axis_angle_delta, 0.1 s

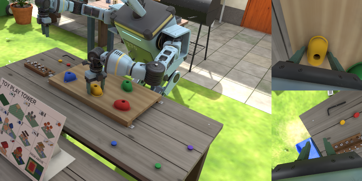R 489 -502 949, -1 1 -100, 5 100 1, 43. L 532 122 854, 0 -1 -100, -100 7 0, 76. Base. Camera 1291 1141 1684, -61 -58 -54, -73 68 9

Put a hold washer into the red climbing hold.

right position: 0.4 -4.9 -2.2; rotation: -0.43 -0.17 -0.89 1.1; gripper: 2.6
left position: -0.2 0.2 3.1; rotation: -0.02 0.00 -1.00 0.5; gripper: 7.7
